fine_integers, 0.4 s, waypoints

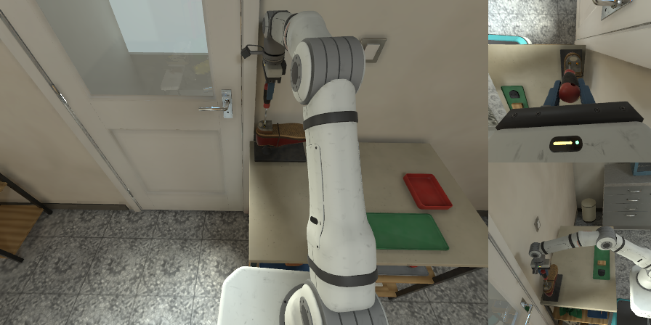R 724 125 345, 3 2 -100, 99 15 3, 33. Base. Head 5 50. Camera -1 156 820, 64 5 -77, 8 -100 0
72396,12532,34548,20379,23734,531,3294,0,0,0,807,8799

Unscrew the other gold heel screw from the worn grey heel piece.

72798,12762,34040,6369,30671,127,2355,-26,0,0,815,8772
